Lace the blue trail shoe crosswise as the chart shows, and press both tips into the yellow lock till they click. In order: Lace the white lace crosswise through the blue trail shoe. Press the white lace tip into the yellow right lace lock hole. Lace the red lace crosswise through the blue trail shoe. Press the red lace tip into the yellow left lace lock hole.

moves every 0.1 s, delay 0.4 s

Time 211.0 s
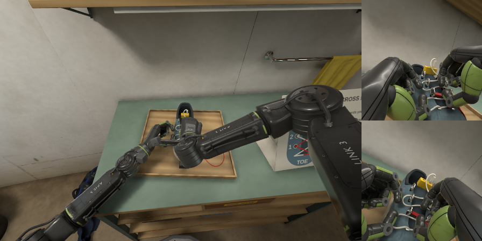C545 R504619351495589545516457589003t518534606i518560608m507543574r490540566l479539560e570552311 L495619352588532536514553417002t517466606i518440608m506457574r490460566l479461559e412620255

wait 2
R501500501501497501500
R502502502501496502500
R502503502500496501500
R501502502500497501500
R501502502
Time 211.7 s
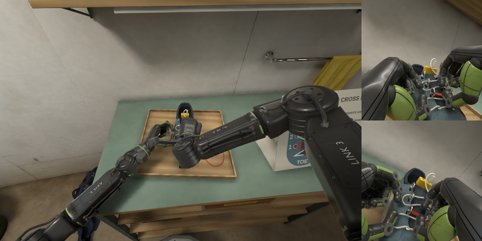C545 R504619351497589545517456588003t518534606i518560608m507543574r490540566l479539560e570553311 L495619352588532536514553417002t517466606i518440608m506457574r490460566l479461559e412620255

R501503501
R500503501
R500503501
R500503501
R500499499m499501501
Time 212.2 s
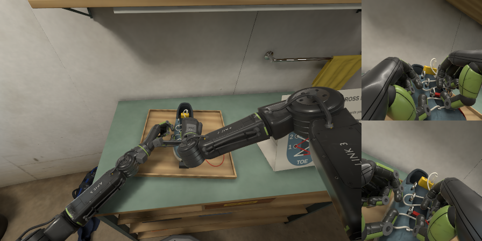C545 R504621353493589545512456589003t518534606i518560608m507543574r490540566l479539560e572553311 L495619352588532536514553417002t517466606i518440608m506457574r490460566l479461559e412620255

hold
hold
hold
hold
Rt500500501
